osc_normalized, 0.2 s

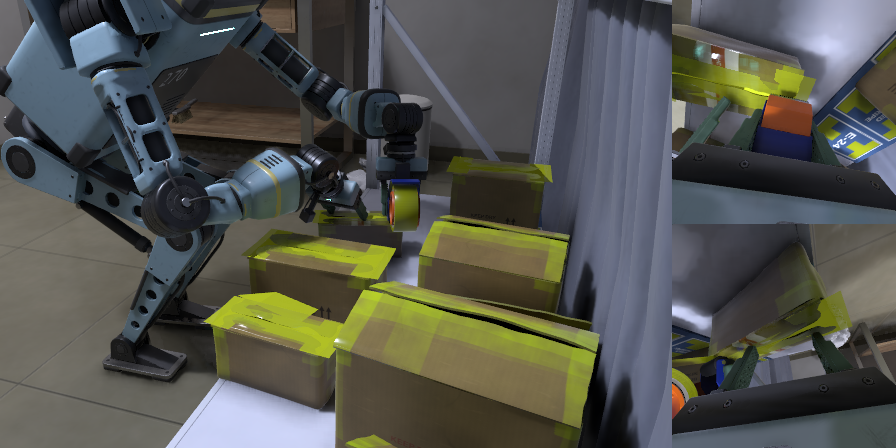R 487 57 400, 18 65 -74, -96 27 0, 75. L 609 65 413, 4 -19 -98, 98 22 0, 58. Base. Camera 730 -1132 899, -20 89 -40, 98 22 0

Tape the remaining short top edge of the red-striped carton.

[0.000, 0.000, 0.000, 0.000, 0.000, 0.000, -0.36, 0.013, -0.033, -0.007, -0.236, -0.062, -0.001, 0.13, 0.000, 0.000, 0.000]
